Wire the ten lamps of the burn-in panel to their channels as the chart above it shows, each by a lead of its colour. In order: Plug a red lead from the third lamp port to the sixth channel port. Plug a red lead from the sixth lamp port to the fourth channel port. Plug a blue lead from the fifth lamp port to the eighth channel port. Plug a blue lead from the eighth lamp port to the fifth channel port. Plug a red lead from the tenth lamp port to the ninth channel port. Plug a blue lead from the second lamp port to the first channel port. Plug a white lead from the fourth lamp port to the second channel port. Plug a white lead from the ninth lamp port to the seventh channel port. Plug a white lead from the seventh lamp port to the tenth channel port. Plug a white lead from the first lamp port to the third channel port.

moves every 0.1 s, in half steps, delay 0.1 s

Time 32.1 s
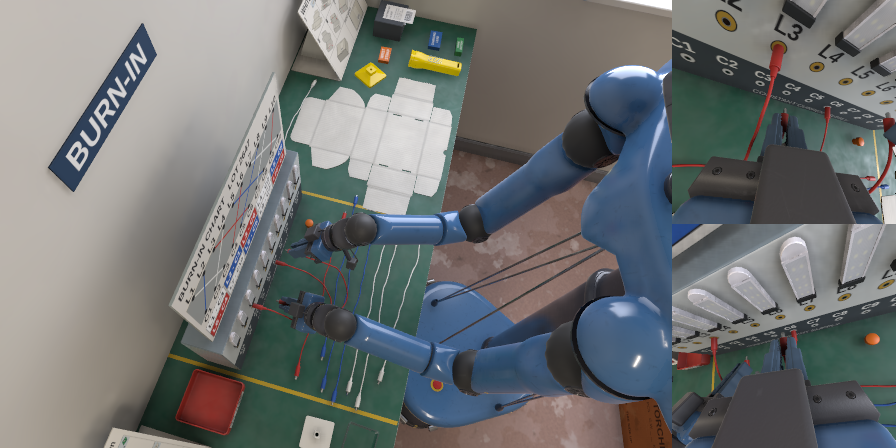C565 R478786359428569503526523594011e596764372 L471805331437567540525469592011e583769282

R482512503 L479522513
R488504503 L486508507
R492500502 L490502503
R494498502 L494500502
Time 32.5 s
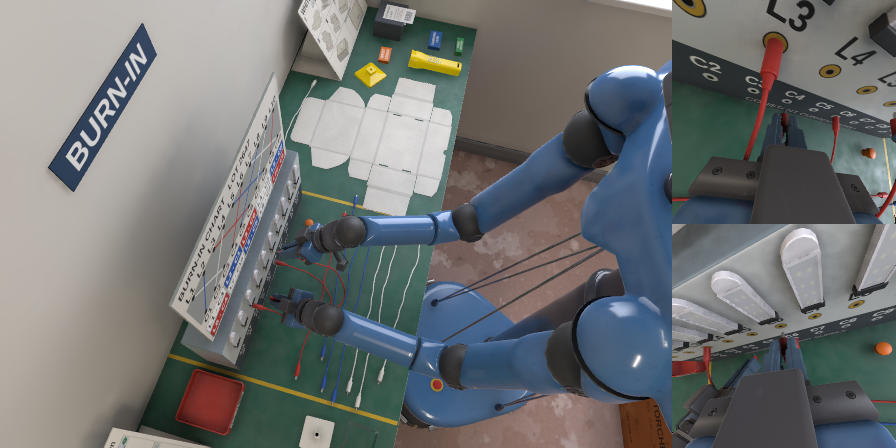C565 R474788359428569503526523594011e593762372 L466809333437567540525469592011e579768284

R496498502 L496500502
hold
L498498500
R500498500
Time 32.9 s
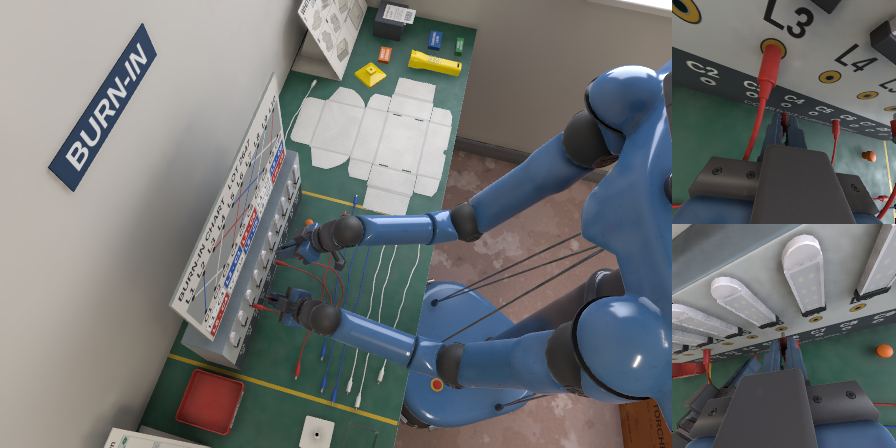C565 R473788360428569503526523594011e593762372 L466809334437567540525469592011e578767284

hold
hold
R498500500 L498500500
R494500502 L496500502
R488500503 L488498505
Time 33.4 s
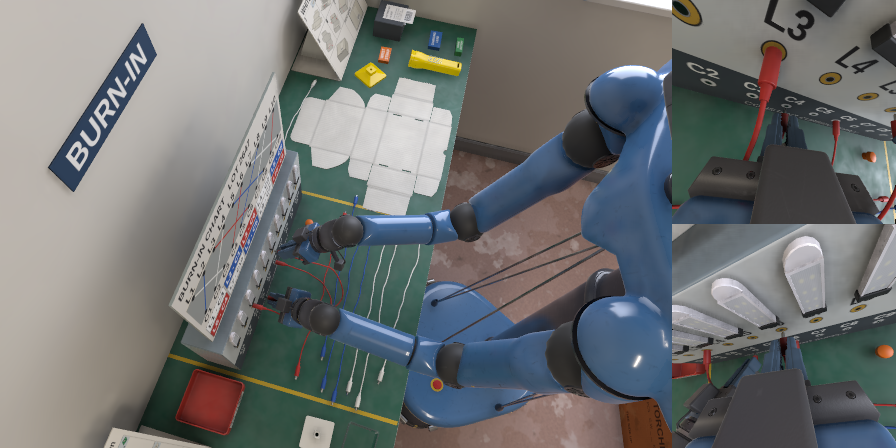C565 R472788360428569503526523594011e592762372 L465809334437567540525469592011e577767284

R482500505500498500500 L482498507
R478500507 L478500507
R474500507500500502500 L474500507500498500500
R474500507 L474500507
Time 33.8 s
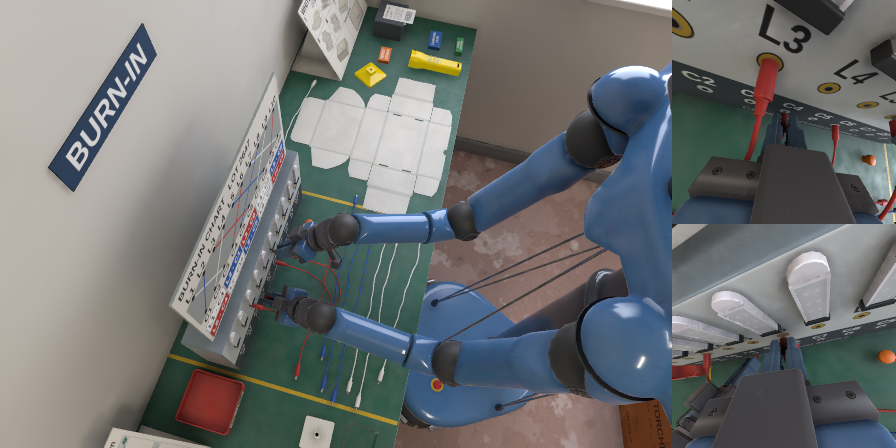C565 R470788360429570502526523594011e589760372 L463809335439568540525469592011e574766285

R476500507 L474500507
hold
R482500505
L480498505
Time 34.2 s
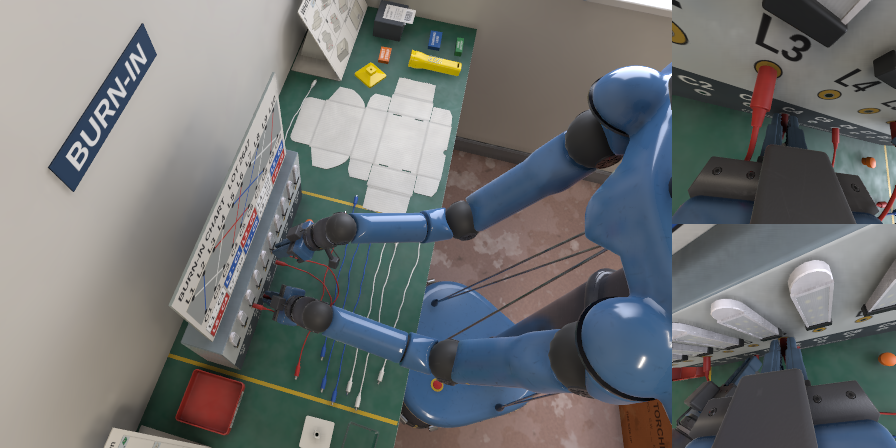C565 R469788360429570502526523594011e588760372 L462809335439569540525469592011e573765286

L480498505
R486500503 L486498503
R494500502 L492498502
R500500500 L498498500
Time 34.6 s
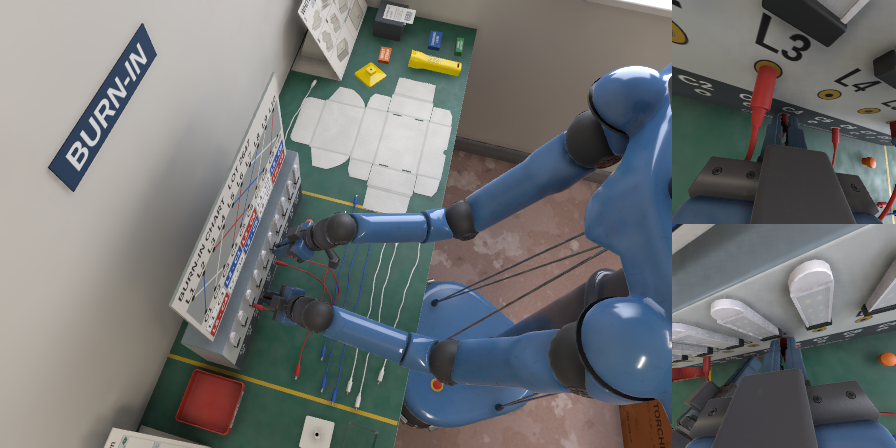C565 R469788360428570502526523594011e589760372 L462809335439568539524469592011e573766286

R504500498 L504498498
L504498498
R504498500
hold
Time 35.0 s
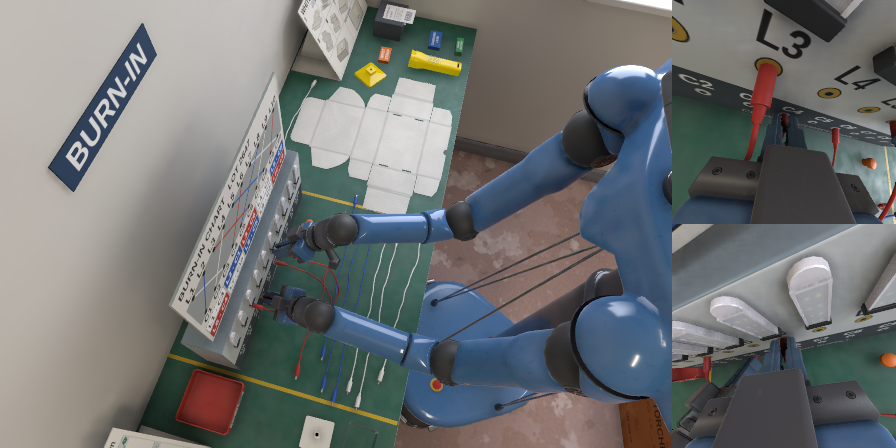C565 R469788360427569502525524594011e590761372 L462809335437567539524469592011e574766285

hold
R502498500 L502498498
R500498500500500500511 L500498500500500500511
hold
R500498500 L500498498
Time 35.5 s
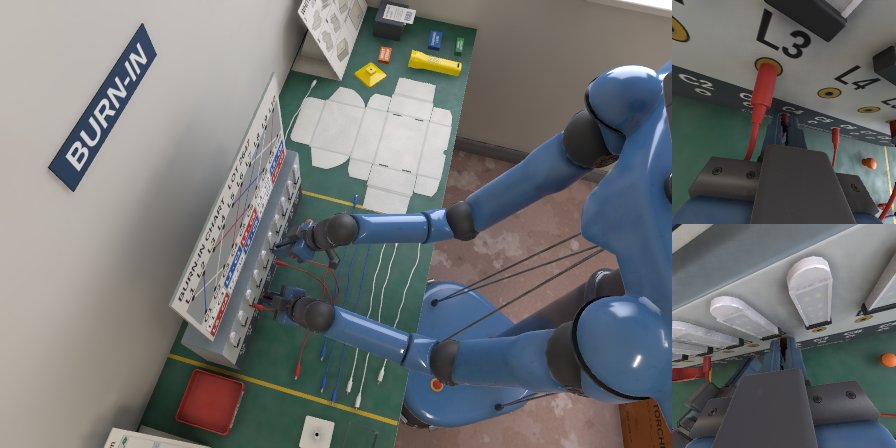C565 R469788360427569502525524594019e590761372 L462809335437567539524469592011e574766285

hold
hold
hold
R500500500
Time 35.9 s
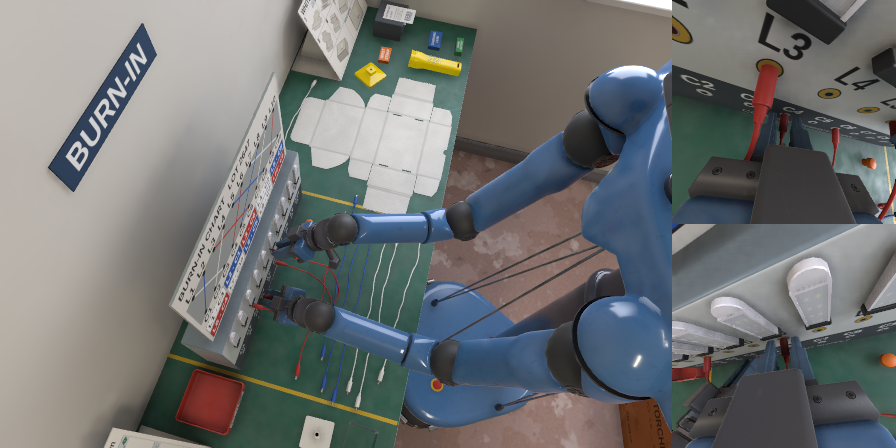C565 R469788360427569502525524594022e590761372 L462809335437567539524469592022e574766285

hold
hold
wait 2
R504496498 L506494496
R510490499 L515484491
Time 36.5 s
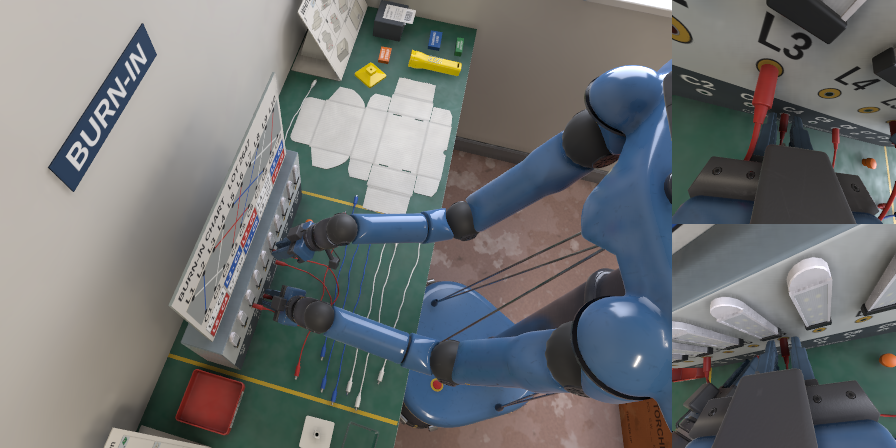C565 R469788360427569502525524594022e590761372 L463809334437567539524469592022e575766285

R522478499 L531464480
R534468498 L550444469
R542462498 L562432459
R546460501500502500500 L565430455500498500500
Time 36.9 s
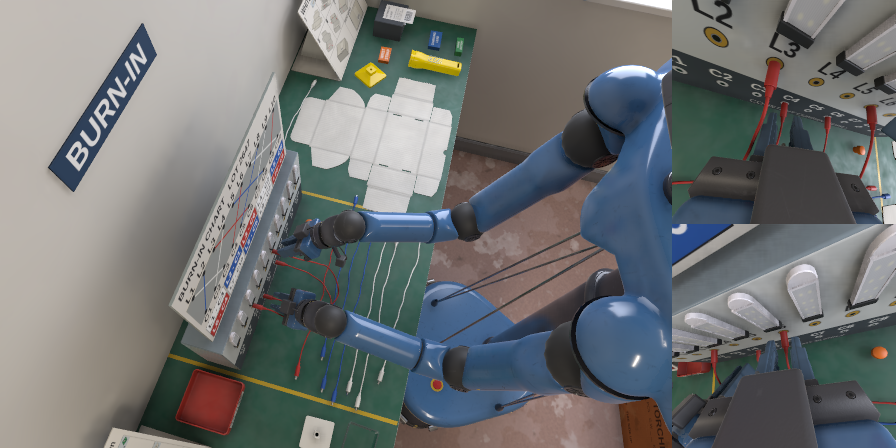C565 R476782360427569502525524594022e594763372 L472798328437567539524469592022e585769281

R549466511502508498500 L556442457498492500500
R553476525502516498500 L544458458496484502500
R556488543504526498500 L528476461494474502500
R559496555506534498500 L518492463494466500500
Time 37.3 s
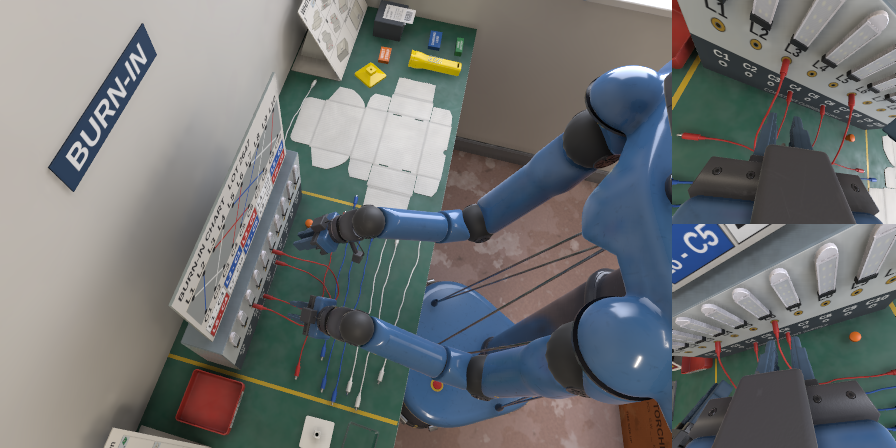C565 R487776366429569512536522591022e602766373 L483788319433568530514472595022e595771278

R563500560506536496500 L514498465492464500500
R563500562504536496500 L514498467492464502500
R563500560504538496500 L514500467492462500500
R563502560506538496500 L514500467490462499500
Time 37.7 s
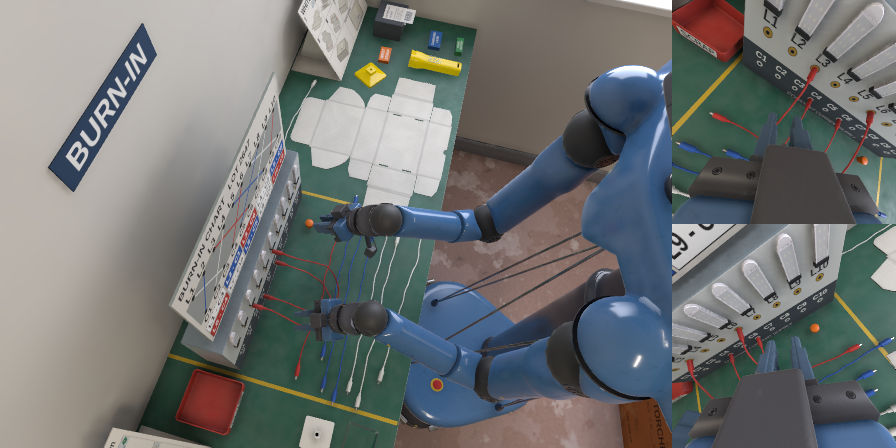C565 R501776379436570532559518578022e609768374 L486788312428569506486477596022e598771277

R561500557506536494500 L514500469490462497500
R561500555504536494500 L516500471492462498500
R555500555504538494500 L516500473492462498500
R549502557504538494500 L517500475492462496500
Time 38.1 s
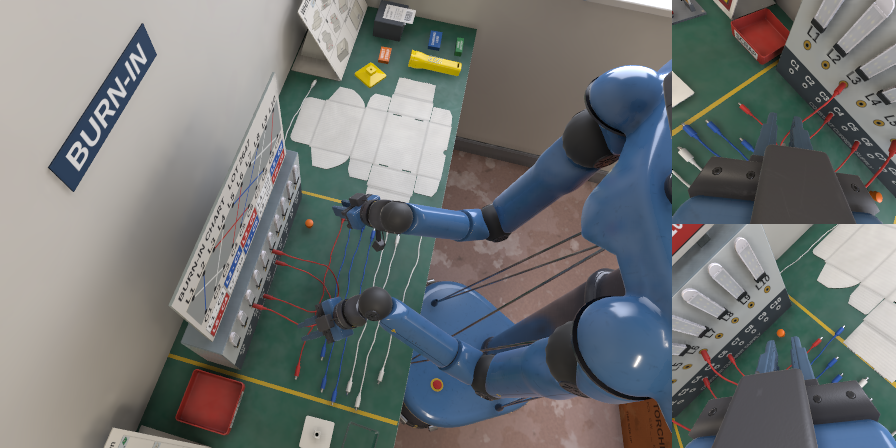C565 R514776391450571550579513560022e614770375 L490788305431570481459483590022e597771279

R537504556504538494500 L517502479492462496500
R527512556504538494500 L519508481492462496500
R519530555504536494500 L519520483492464494500
R517550553502536492500 L521532485494464494500
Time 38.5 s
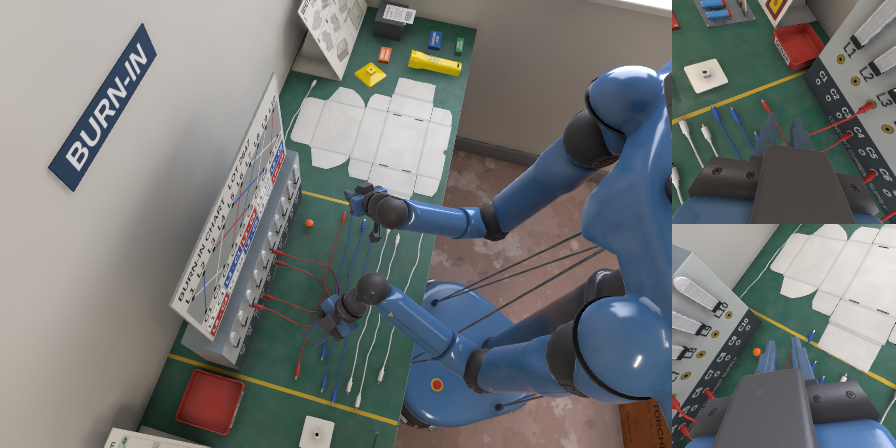C565 R520779404469571564593508536022e611769376 L494790301442570459435490575022e592771283

R517564549500536494500 L523542491494462494500
R518574545502536494500 L522548493494462494500
R516578541502536494500 L522548497494464494500
R514576539500534494500 L522548499496464492500
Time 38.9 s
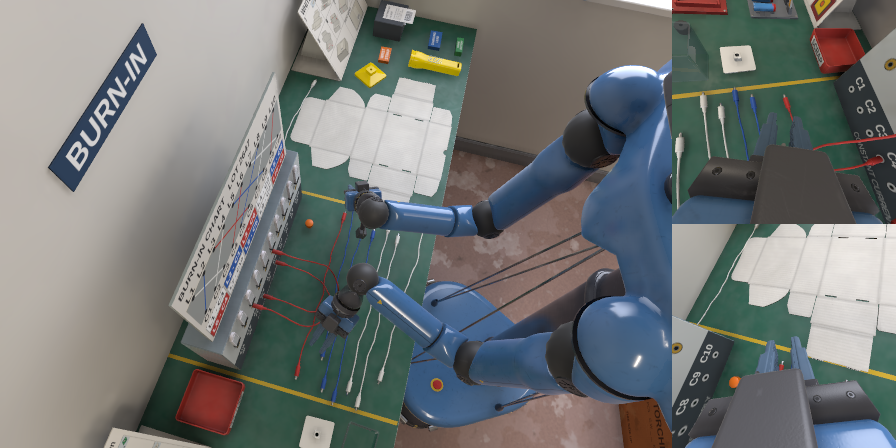C565 R523795414492571570600503509022e607768377 L499800299459570442416496554022e587769287

R512572531498528496500 L514546503498470494500
R509564521498520496500 L508542504498478496500
R505542510500512498500 L506528502498488496500
R502522502 L504514500500496498500
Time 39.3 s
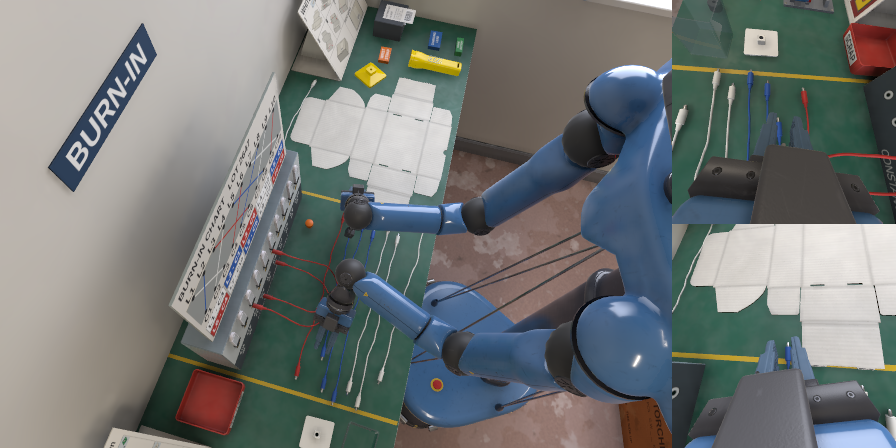C565 R525809419506571570600500492022e602766379 L501809300473570434408500538022e582767291

R500508498 L502506500
hold
hold
R500500500
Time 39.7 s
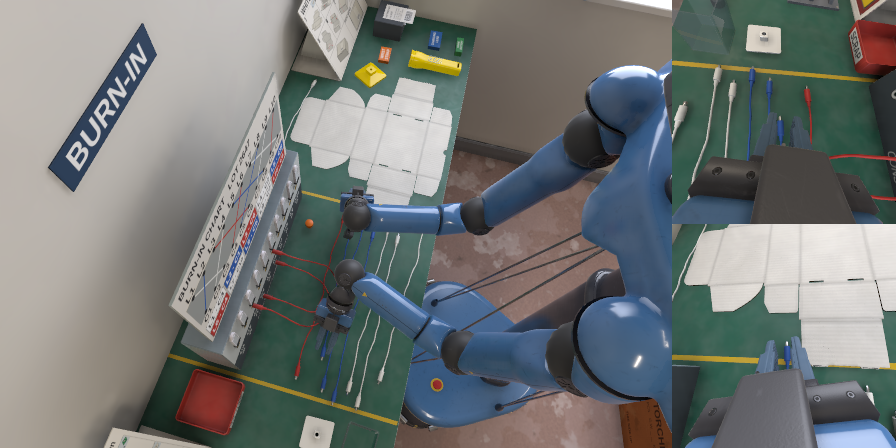C565 R525810419505571570600500492022e602766379 L501810300473571435408500538022e582767291

hold
R500504500 L500502500
R500508498 L500508500500502500500
R498520496 L500520500500506500500
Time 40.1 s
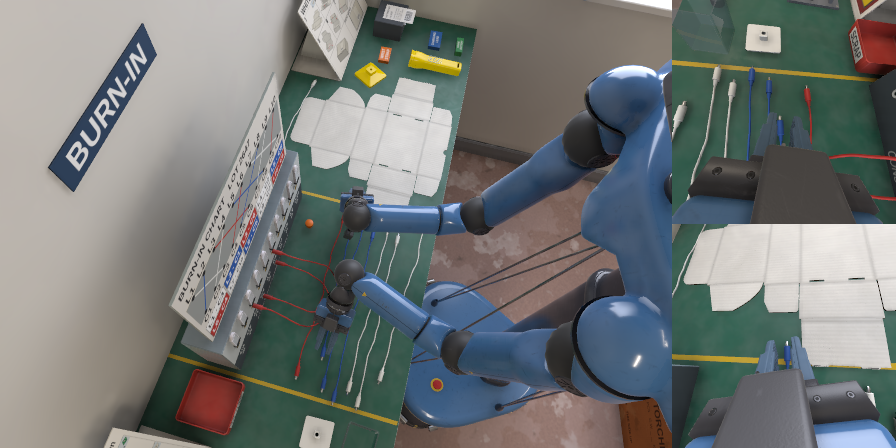C565 R525811419505571570600500492022e602766379 L501811300473571435408500539022e582767291

R498532496 L500532500500508500500
R498536496 L498538500500506500500
R500536498 L500536500
R500526500 L500524500
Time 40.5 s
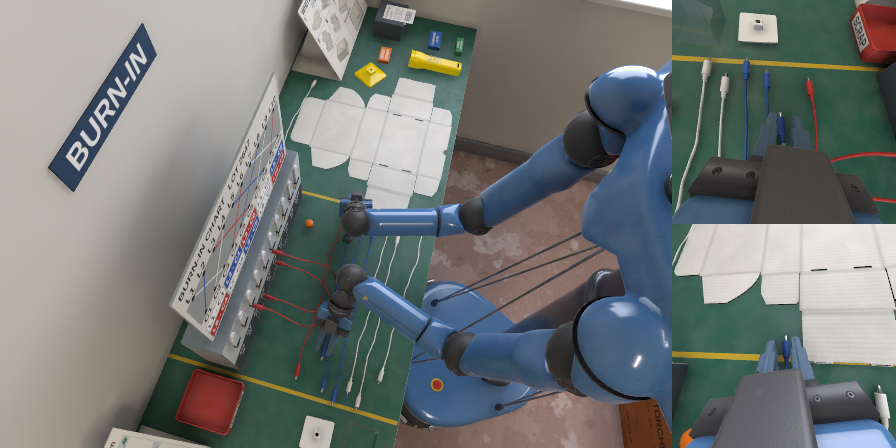C565 R525819418505571571600500492022e601766378 L501819300470571436409500542022e582768291

R500514500 L500514500
hold
hold
R500498500500500500478 L500502500502502500478
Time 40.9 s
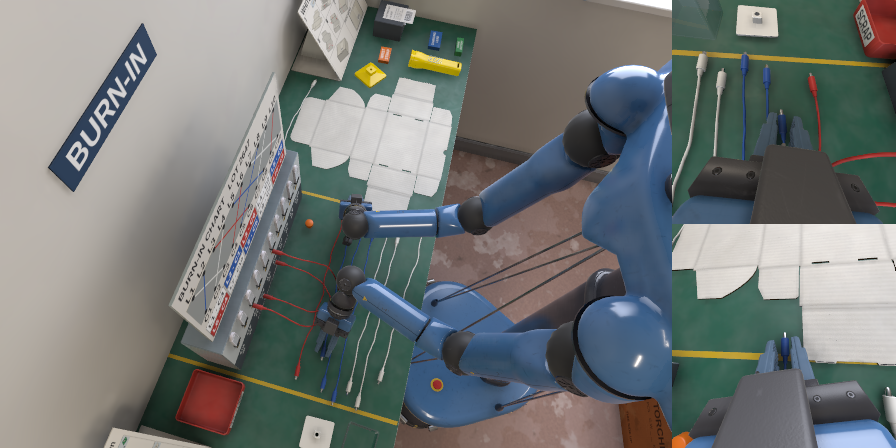C565 R525820418505571570600500492022e600766378 L501820300470571436409500542022e582768291

R500500500
L500502500500500500500
hold
hold
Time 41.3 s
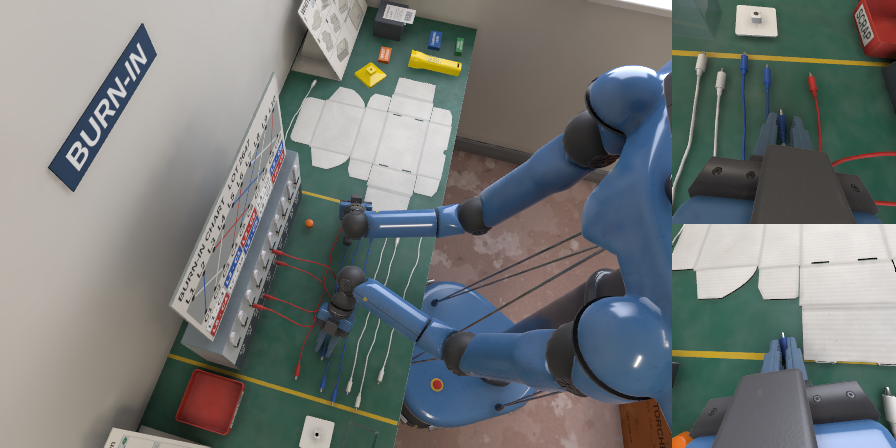C565 R525820418505571570600500492011e601766378 L501820300470570436410501543011e582768291

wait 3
L498502502
hold
R498500502
hold
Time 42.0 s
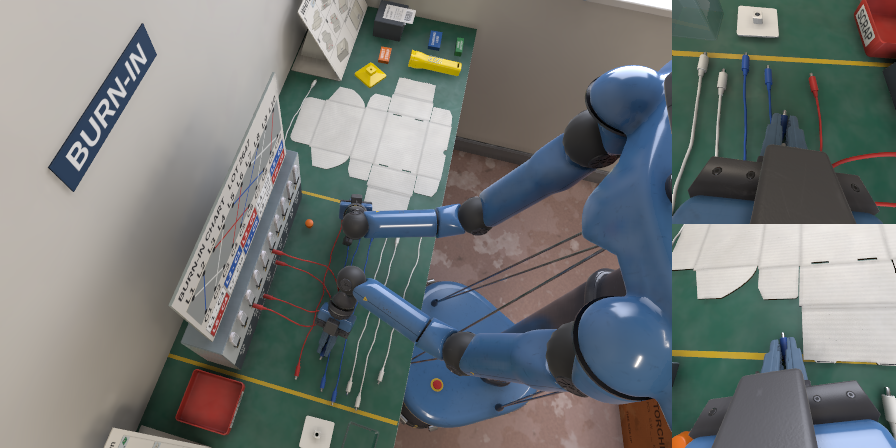C565 R525820418505571570600500492010e600766378 L501820300470570436410501543011e582768291

hold
hold
R498498500 L498500502
R498492498 L498494504
R496478496500496500500 L498480508502504502500
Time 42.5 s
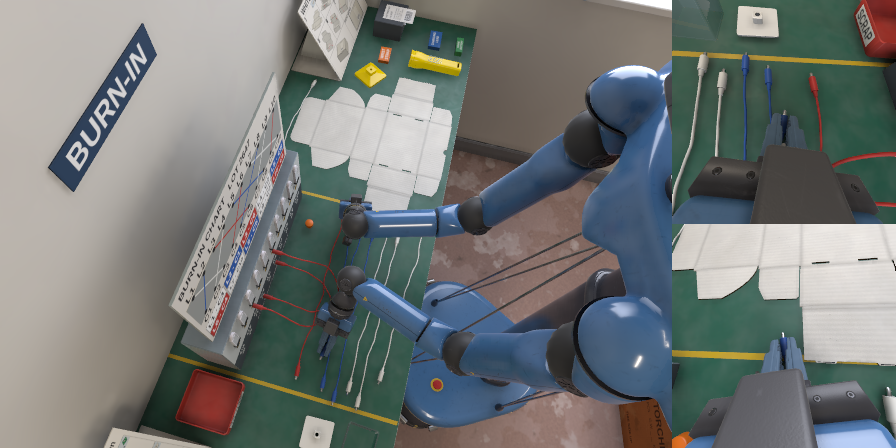C565 R525820418505571570600500492010e600766378 L501820300470571436410501543011e582768291

R496466492500492502500 L497462510500508500500
R493454490500484504500 L493446514500516500500
R489448489500474506500 L485438517502526502500
R485454487500468508500 L481440519502532502500
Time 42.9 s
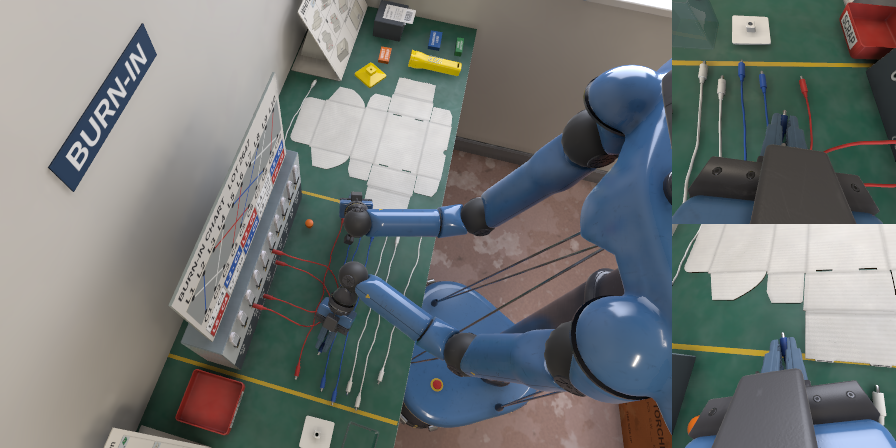C565 R523812416497571570600502502010e606768378 L499811303464571440414499551011e585769289

R483464487500464508500 L479448521500536502500
R481470485500462508500 L477454525500538502500
R481472483500462508500 L478458529502538502500
R481472481498464508500 L480460531502538502500
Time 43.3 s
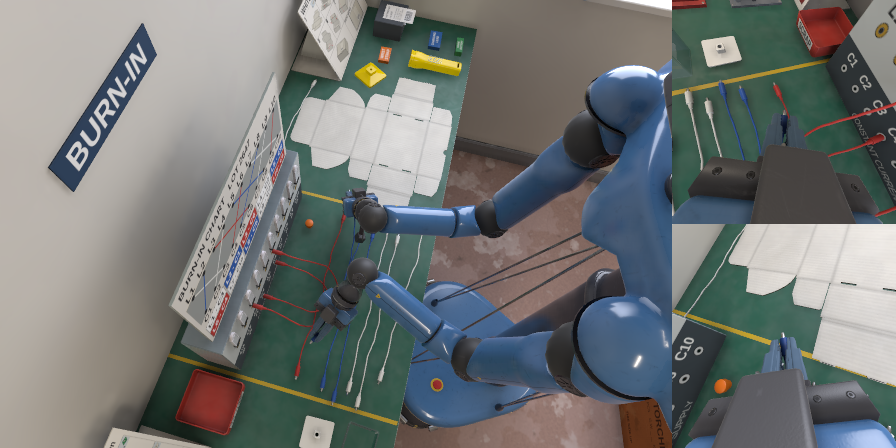C565 R519804413474571565595508529010e615770378 L495800308448571453432498573011e588770287

R479474477497464510500 L482458533502538502500
R477474473497462510500 L482458535502538502500
R478474471496462508500 L482460537502538502500
R478474471494462506500 L484460541502538502500
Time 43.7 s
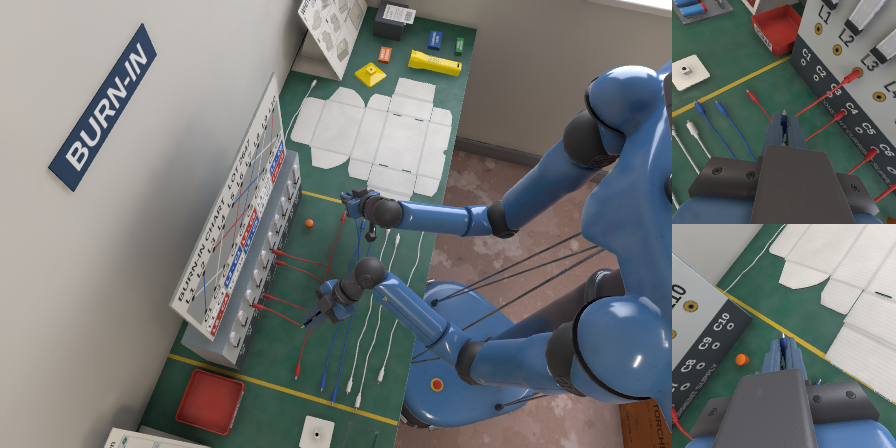C565 R515798407452570553583515554010e622771379 L490790315436571471456496589011e590770286

R478474469494462506500 L486458543504538502500
R476474465494462508500 L485458545504536500500
R476474463494464508500 L485460547502536500500
R474476463494464506500 L487464549502538500500
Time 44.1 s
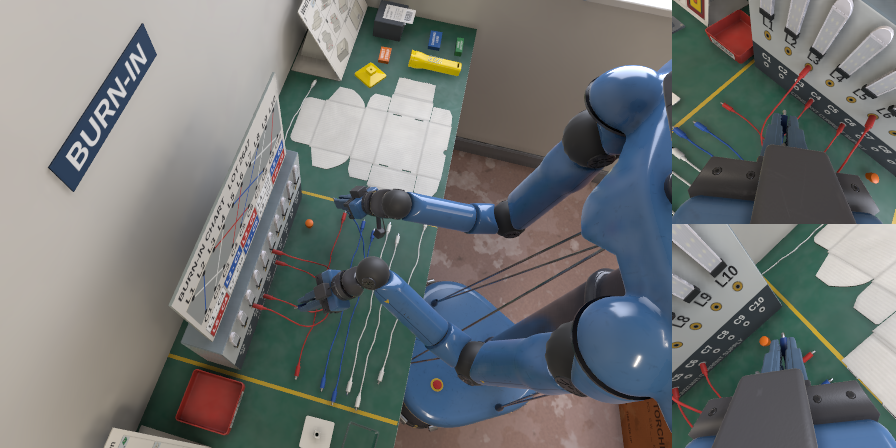C565 R510792400436569534563522575010e625771379 L487782325430571492482494598011e588769286

R474480461494462506500 L487468549504538500500
R476488459492462504500 L489480549504538500500
R474498459492464504500 L493492550502536500500
R464516462494470504500 L490508543502530500500
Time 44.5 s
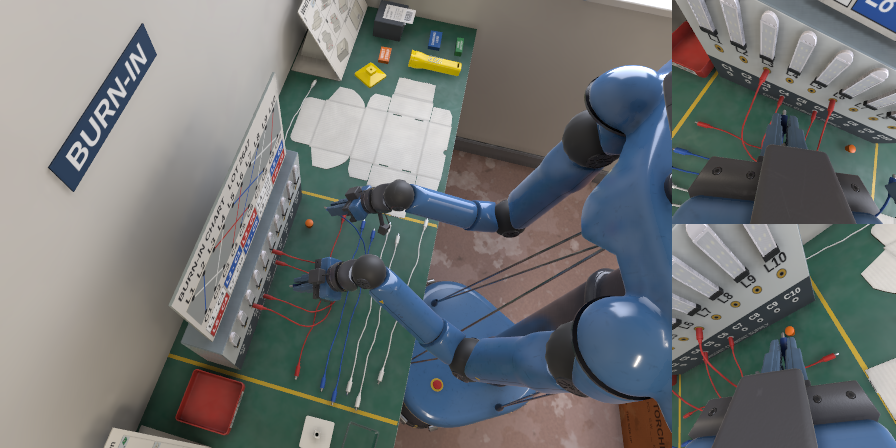C565 R504789391428568511539528588010e623771380 L484776336430571513511492599011e585769288

R455536472494476502500 L482520537502524500500
R443552481496486500500 L470530528502514500500
R434564490 L461536522
R436566494500498500500 L459538516500502500500
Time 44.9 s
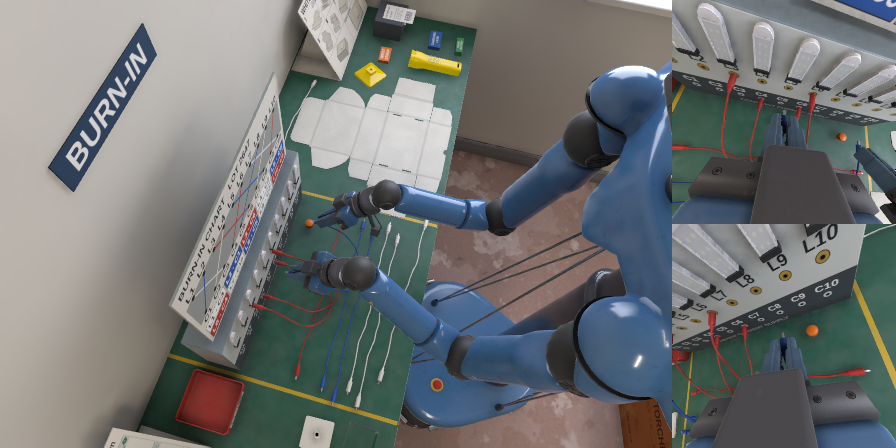C565 R493798385426568498525531592010e614770380 L479781343433570524525491596011e581767290

R442558497 L463534514
R458540498 L471524510
R474522501 L482512507
R486510503 L490504503
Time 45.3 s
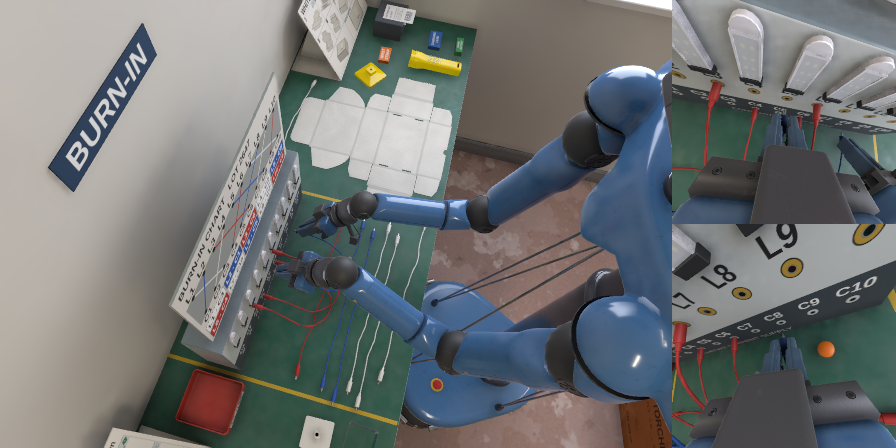C565 R482809384426568497525531592011e605767381 L471788346433571524526491596011e576766292

R490502503 L492500502
R494500502 L494498502
R496498502 L494498502
hold
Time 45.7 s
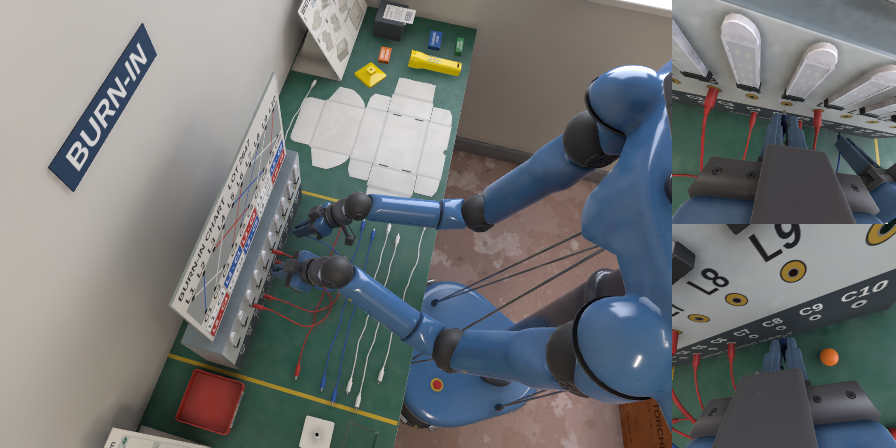C565 R480810385426568497525531592011e603767381 L469788346433570525526491596011e575765292

R498500500 L500500500
hold
hold
hold
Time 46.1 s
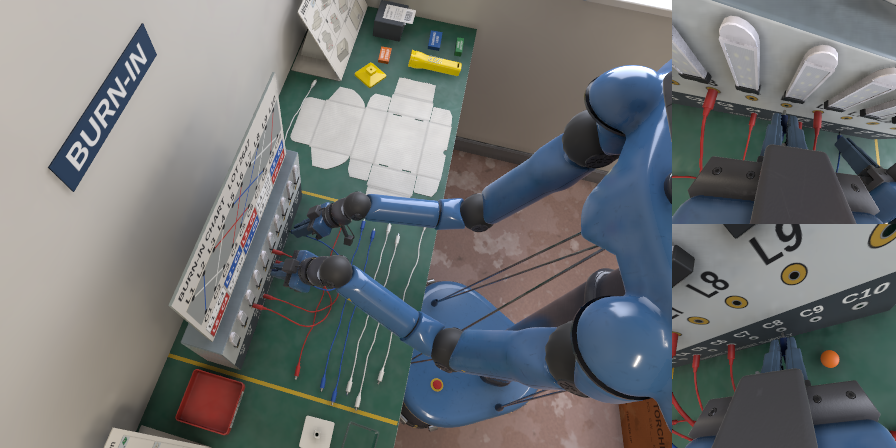C565 R479810385426568497525531592011e602766381 L469788347433570524526491596011e575765292

hold
hold
R502498500
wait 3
L498498502
R496498500 L496498502
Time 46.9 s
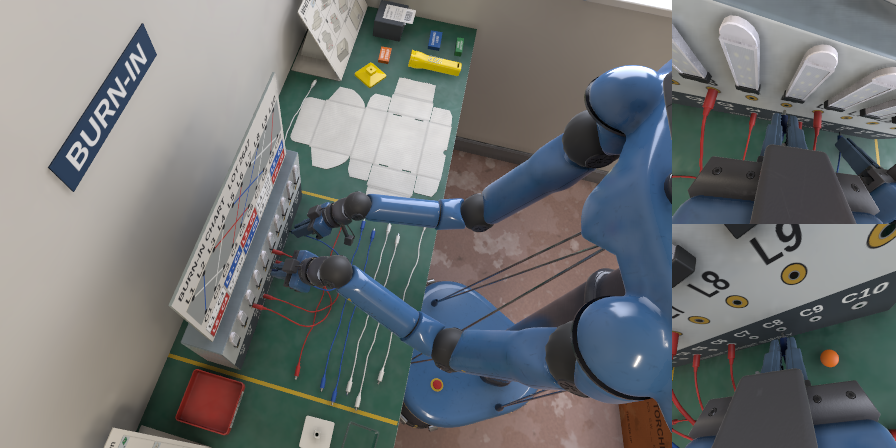C565 R480809385426568497525531592011e603767381 L469788347433570524526491596011e575765292

R488498503 L488498505
R482498505 L482498507
R480500507 L478498507
R476500507 L476498507
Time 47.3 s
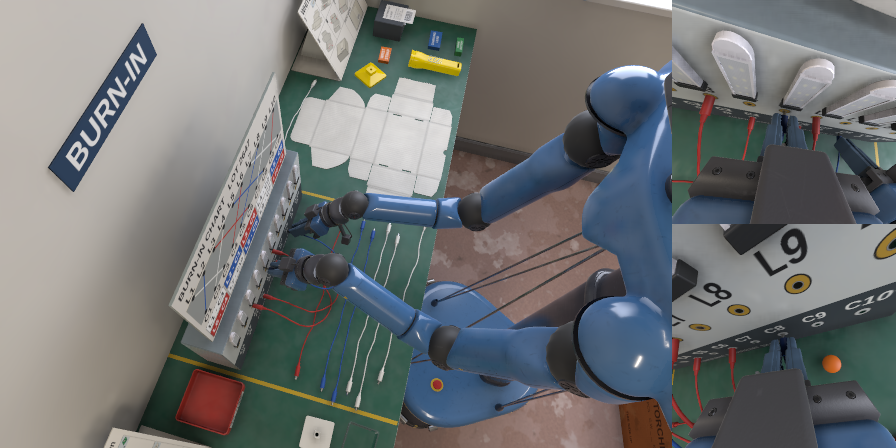C565 R477809385427568497525531592010e599765381 L466788348434571524526491596011e572764294

R476500507500502502500 L476500507
R478500507 L478500507
L478500507
R484500505
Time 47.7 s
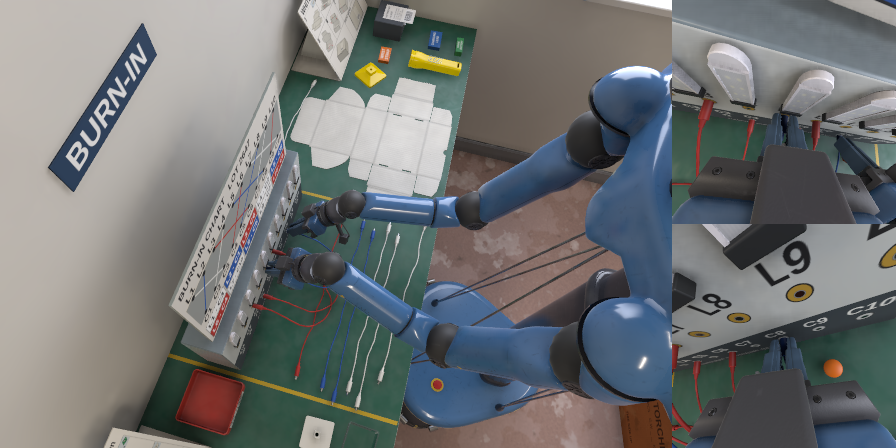C565 R476809386427568497525531592011e598765382 L465788348435572524526492596011e570763295

hold
hold
R490498503 L490498503
R496498502 L496498502
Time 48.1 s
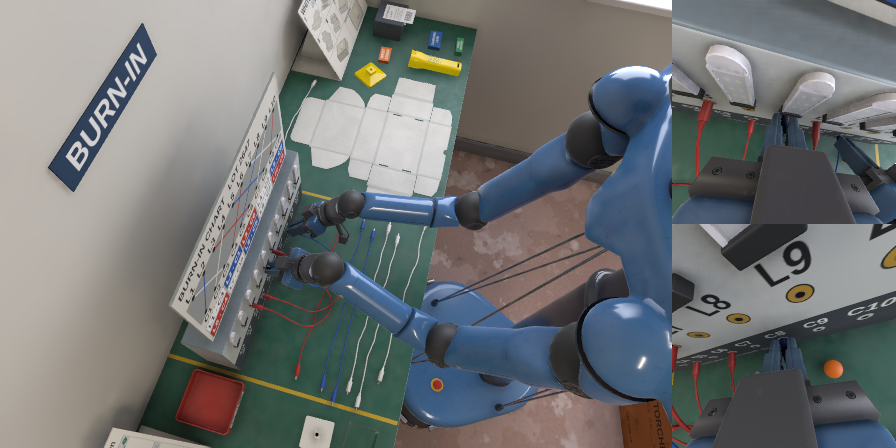C565 R476809386427568497525531592011e598765382 L465788348434572524526491596011e570763295

R502498500 L502498500
R506498498 L506498498
R506498498 L506498498
L506498498
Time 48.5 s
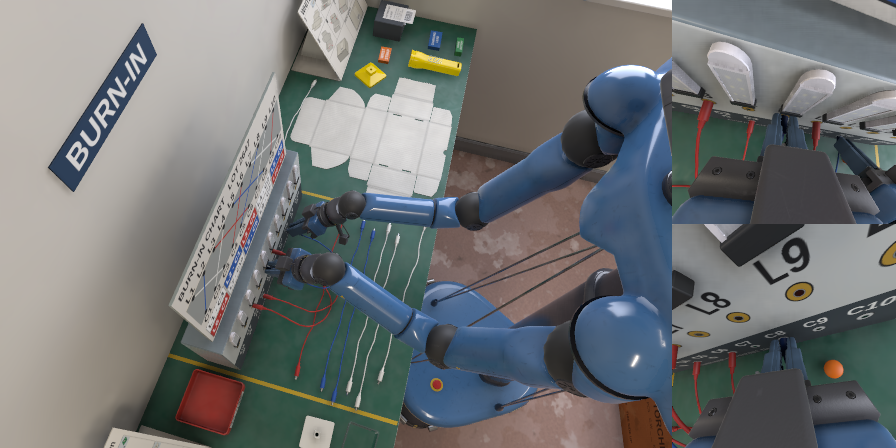C565 R476809385426567497525531592011e599765381 L465788348433570524526491596011e572764294

hold
hold
R504498500 L502498500
R500498502500500500511 L500498500500500500511
L500498500
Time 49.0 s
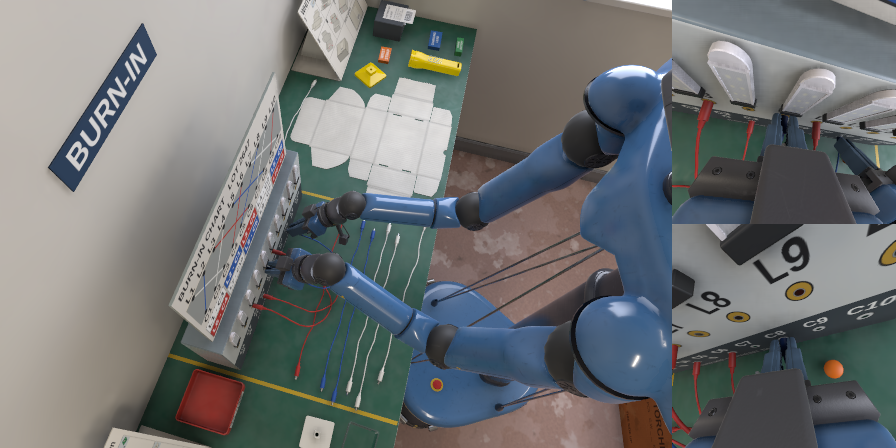C565 R476809385426567497525531592011e599765381 L465788348433570524526491596011e572764294

L500498500
hold
hold
hold
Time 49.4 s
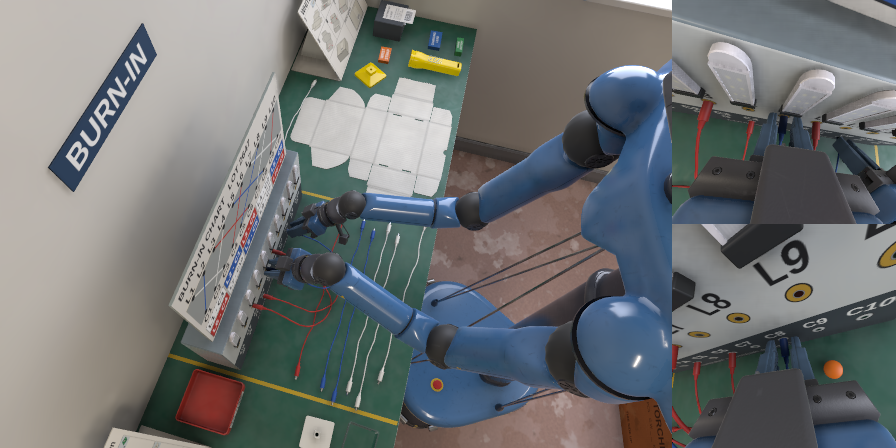C565 R476809386426567497525531592022e599765381 L465788348433570525526491596022e572764294

hold
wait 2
R506494498 L504496498
R518484499 L508490496
R540464500 L520478493
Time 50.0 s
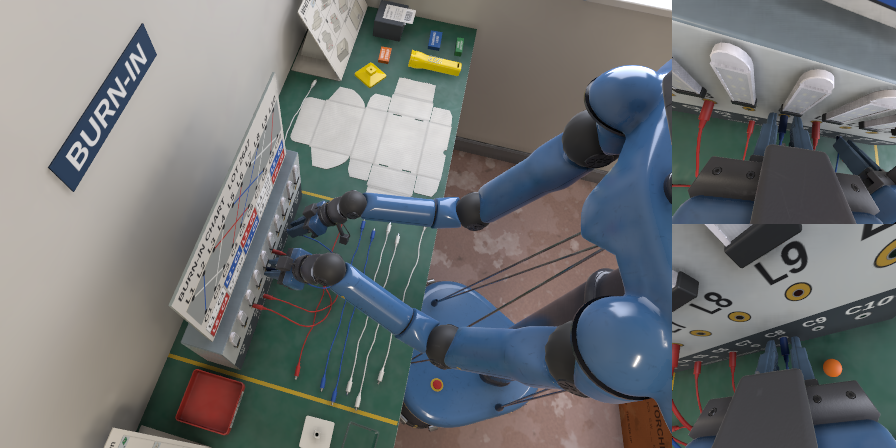C565 R478808386426567497525531592022e601766381 L466787348433570524526491596022e572764294

R560444501 L531468490
R574434502 L539460486
R578430502500502500500 L541458480500498500500
R572440504502508500500 L536464470500492500500
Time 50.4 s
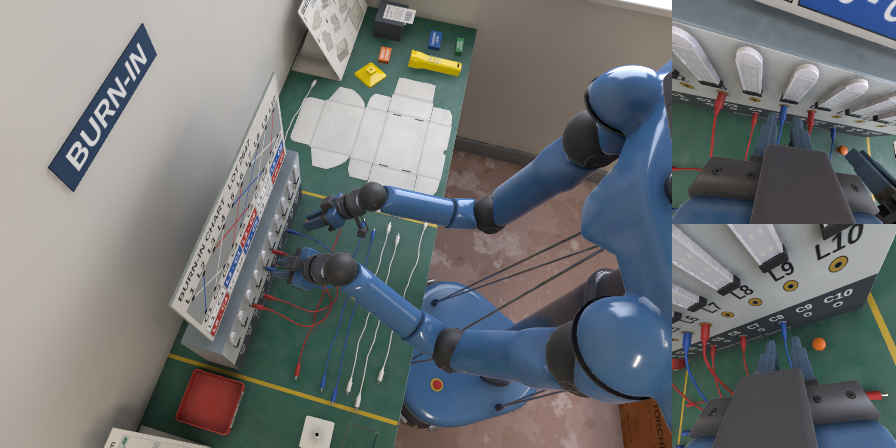C565 R493794386426567498526531591022e614770381 L474779344433570524526491596022e577766291

R562458509504516498500 L530474458498484500500
R547478515506526496500 L525488443498474500500
R537490520506534496500 L520498433498466500500
R535498522506536496500 L518498427498464500500
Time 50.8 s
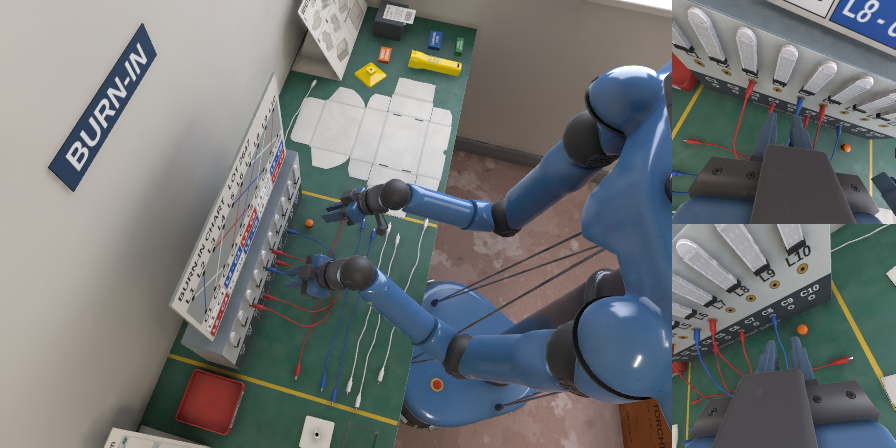C565 R504788390428568514542527586022e623771379 L480775333430570511508492599022e583768288

R535500522508538496500 L518500425498462500500
R535500520508538494500 L520500425496462500500
R535498518506538494500 L520500427496462498500
R533500516506538494500 L520500429498462498500
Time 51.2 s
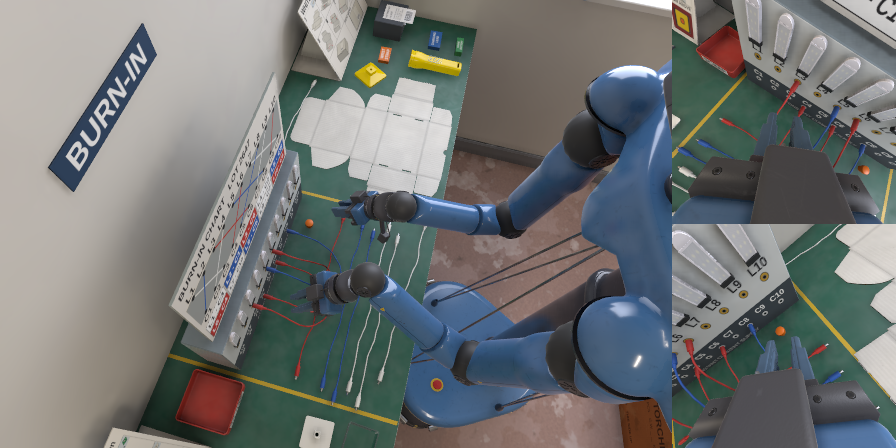C565 R512788394438569537566521572022e624771378 L484775317430571490480494598022e587769285

R531500514506538492500 L522500431496462500500
R531500514504538492500 L524500433496460500500
R533500512504538492500 L524502435498462498500
R532504508504536492500 L523510439498462498500
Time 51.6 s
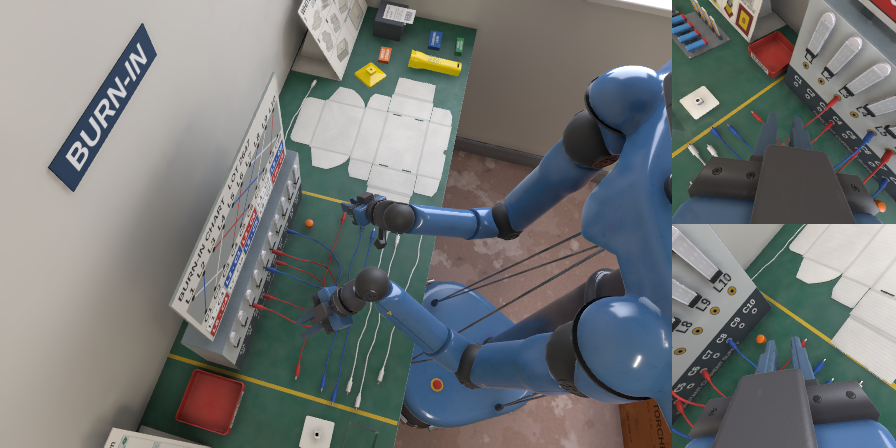C565 R519788398455570555585514551022e621771377 L490775302436571469453495588022e589770284

R532512504504536492500 L525520441496462498500
R530526502502538492500 L527542443496462498500
R530540500503538490500 L527562447498462498500
R528548498503538490500 L527576451498462498500
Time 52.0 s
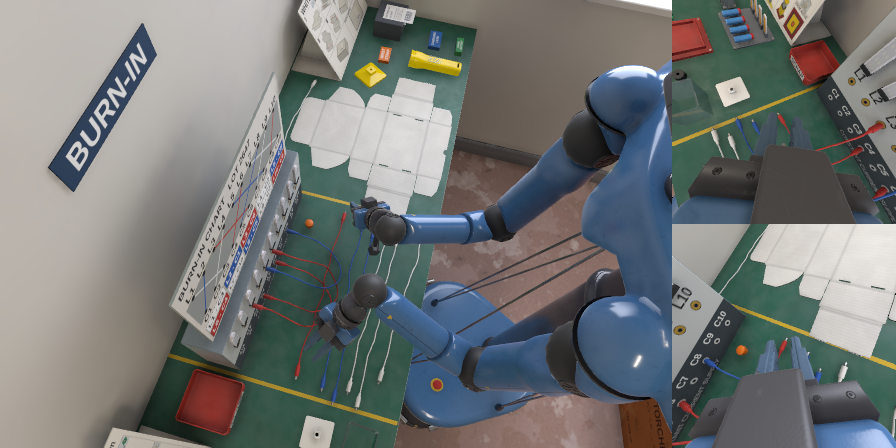C565 R526794398477570567596508525022e615770375 L496784290449571451429498571022e591770282

R526552493500536492500 L529582453498464498500
R521552491500534492500 L524582459498464498500
R517550491498532492500 L518580467498468498500
R508542492498524494500 L509568480500478500500
